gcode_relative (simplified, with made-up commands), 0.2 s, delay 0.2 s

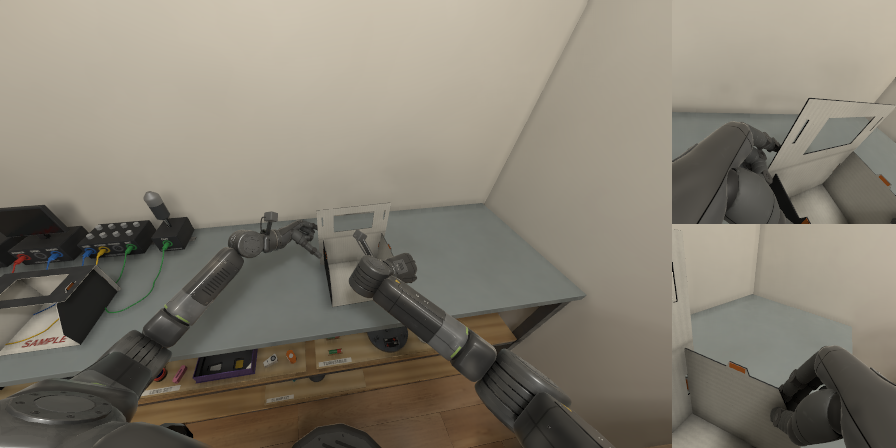R 546 -29 924, 50 6 -86, 50 -84 22, 0, tips 15 41 124, 20 53 126, 4 51 124, -12 45 121, -28 49 109. L 546 209 976, 20 -84 -50, -97 -23 0, 70, tips 15 12 123, 15 -103 125, 6 -43 74, -10 -40 66, -21 -39 59. Base. Camera 74 25 1465, 74 21 -64, 27 -96 0

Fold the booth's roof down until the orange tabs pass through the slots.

T2 G91 G1 X-1.1 Y-0.7 Z33.0 A0.5 B1.1 C-0.7 S70.7
T2 M100 (index) -0.2 -1.0 0.2
